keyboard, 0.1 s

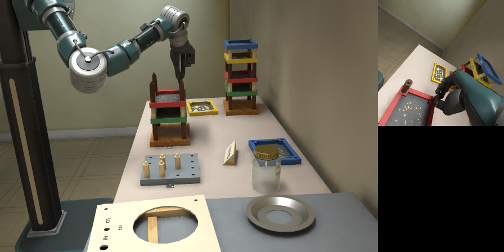R -46 267 1298, 0 100 0, 17 0 99, 9, tips 15 34 124, 24 58 125, 6 60 125, -10 40 66, -22 39 59. Base. Camera 469, -1 33 94, 100 4 0

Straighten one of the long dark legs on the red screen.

> d1 x9 thumb 1 4 -1 index -1 -2 -1 middle 0 -2 -1
